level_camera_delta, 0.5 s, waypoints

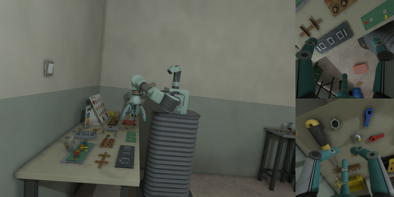R -191 423 2061, 0 100 0, -70 0 -72, 35, tips 0 -25 146, 22 13 146, -22 13 146. L -66 254 1090, 0 100 0, -5 0 100, 142, tips 0 82 147, 71 -41 147, -71 -41 147. Base. Camera 488, 1 11 99, 99 -11 0

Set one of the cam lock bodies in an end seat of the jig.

R513494472500434501499t500500500i500499501m501499501 L500500500500500500500 B500500500
